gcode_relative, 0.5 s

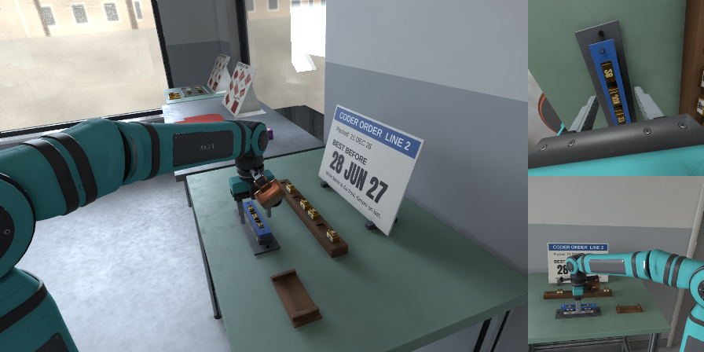R 407 406 42, 0 0 -100, 99 12 0, 64. Camera 316 -305 524, 15 88 -45, 98 -21 -7

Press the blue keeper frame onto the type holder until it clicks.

G91 G1 X-0.1 Y-0.1 Z16.0
